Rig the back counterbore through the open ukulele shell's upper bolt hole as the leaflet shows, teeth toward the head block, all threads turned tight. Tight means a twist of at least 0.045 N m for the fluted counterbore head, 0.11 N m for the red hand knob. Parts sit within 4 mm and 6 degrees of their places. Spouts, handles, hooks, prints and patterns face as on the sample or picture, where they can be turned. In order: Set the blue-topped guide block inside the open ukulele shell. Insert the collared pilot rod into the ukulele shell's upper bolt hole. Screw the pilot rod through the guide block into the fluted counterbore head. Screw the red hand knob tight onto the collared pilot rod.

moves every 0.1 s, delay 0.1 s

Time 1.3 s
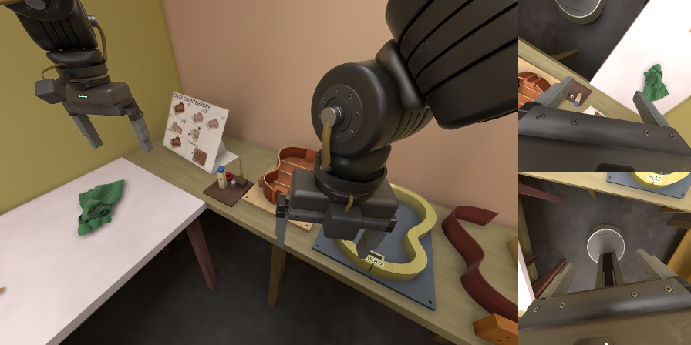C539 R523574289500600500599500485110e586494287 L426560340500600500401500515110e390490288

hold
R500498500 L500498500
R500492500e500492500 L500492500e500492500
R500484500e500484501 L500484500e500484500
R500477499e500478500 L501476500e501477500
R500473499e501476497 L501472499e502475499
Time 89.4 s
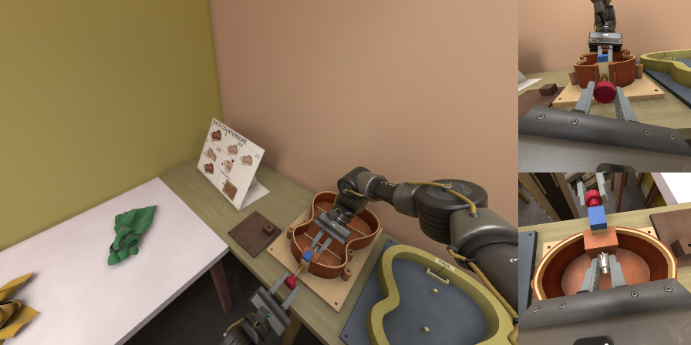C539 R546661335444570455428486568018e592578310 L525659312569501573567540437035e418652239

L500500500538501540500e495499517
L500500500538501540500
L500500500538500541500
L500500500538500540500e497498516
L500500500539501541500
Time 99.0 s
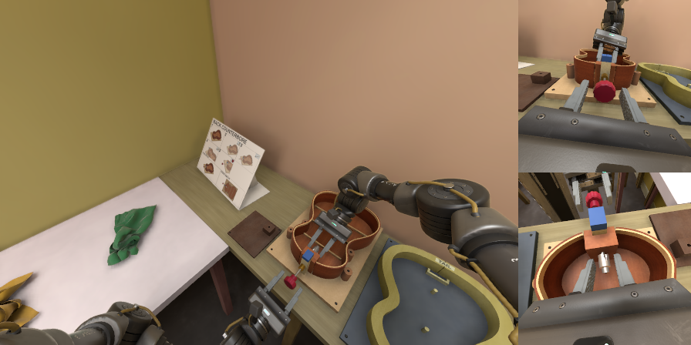C539 R546660335444570455428486568034e593577310 L524659311569501573572512432056e420645278

R503475501 L486500484e496497504
R504466503 L484500482e502494514
R504462503e512471499 L484500483e505494516
R504464503e511471499 L488501489500500499500e503497509
R504469502 L493501493
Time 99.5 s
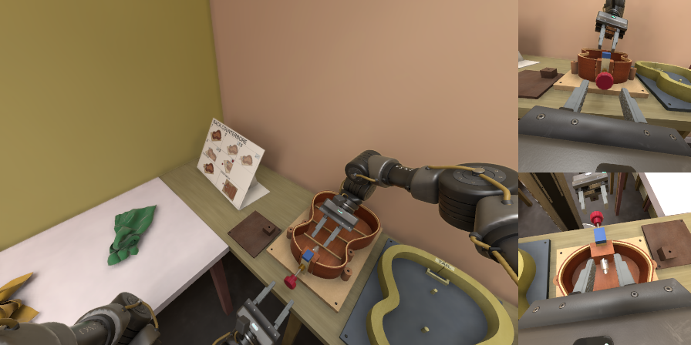C539 R548644337444570455428486568034e598568310 L516659303569501572572512431056e419643281

R502478502
R501487501 L499500499
R500495500 L500500500
hold
hold
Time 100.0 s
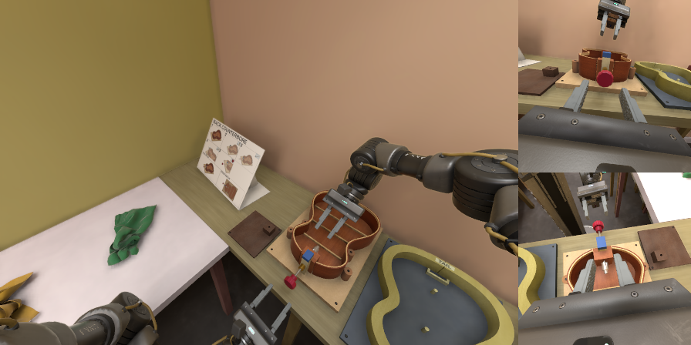C539 R549636337444570455428486568034e600560310 L515659302569500573572511432056e419643281

hold
hold
hold
hold
hold
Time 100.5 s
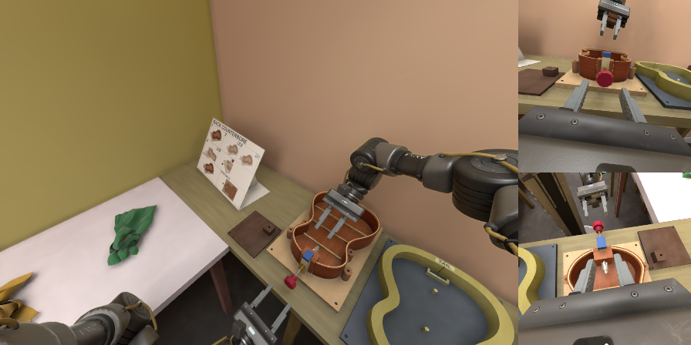C539 R549636337444570455428486568034e600560310 L515659302569500573572511432056e419643281

hold
hold
hold
hold
hold
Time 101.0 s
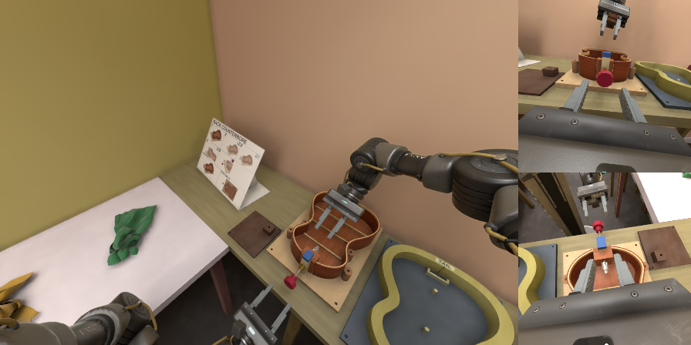C539 R549636337444570455428486568034e600560310 L515659302569500573572511432056e419643281

done
